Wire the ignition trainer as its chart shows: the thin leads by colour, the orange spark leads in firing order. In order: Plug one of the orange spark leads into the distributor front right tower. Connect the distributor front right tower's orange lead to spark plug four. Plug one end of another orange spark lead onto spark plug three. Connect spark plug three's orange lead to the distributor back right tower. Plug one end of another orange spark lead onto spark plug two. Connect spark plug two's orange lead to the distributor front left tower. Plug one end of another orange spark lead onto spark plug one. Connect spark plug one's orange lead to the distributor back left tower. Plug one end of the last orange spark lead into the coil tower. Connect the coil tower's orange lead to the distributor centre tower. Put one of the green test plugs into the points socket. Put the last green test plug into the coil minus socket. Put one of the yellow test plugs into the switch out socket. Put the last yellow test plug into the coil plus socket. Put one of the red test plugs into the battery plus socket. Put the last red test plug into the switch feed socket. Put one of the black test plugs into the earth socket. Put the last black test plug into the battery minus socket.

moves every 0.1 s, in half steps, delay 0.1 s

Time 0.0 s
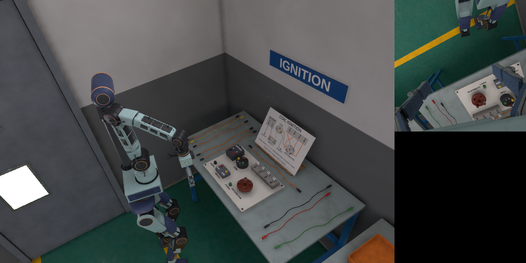C540 R446790504499600500473499596137e367695534

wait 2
Re496500493
hold
Re495502487
hold
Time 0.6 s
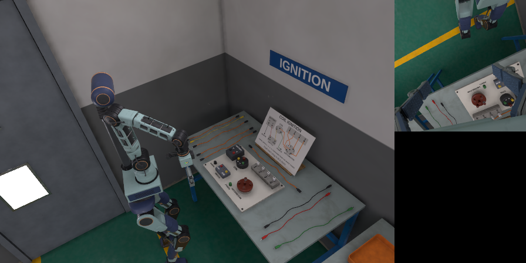C540 R446790504499600500473499596137e367695533

hold
hold
hold
B505500507
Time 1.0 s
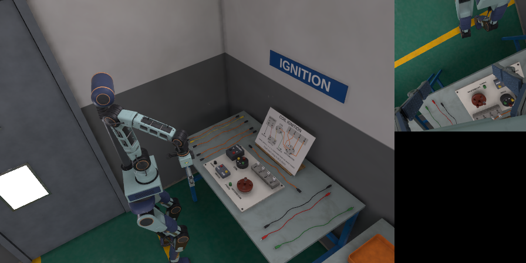C540 R445790504499600500473499596137e366695532

B516500521
B529500538
B540501552
B547502562
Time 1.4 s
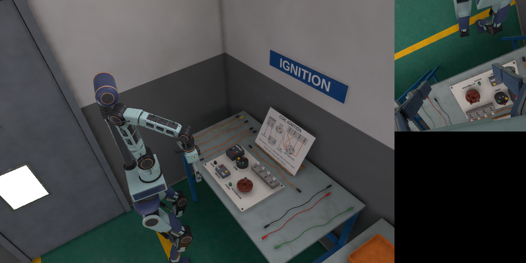C540 R456790513499600500465499594137e372695534

B550502567
B550502567
B546502561
B537502549
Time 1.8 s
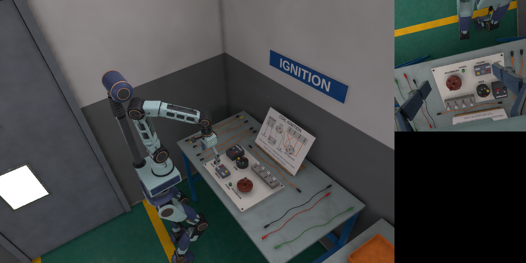C540 R480790539499600500447499585137e393695542

B526501536
B513500519
hold
hold
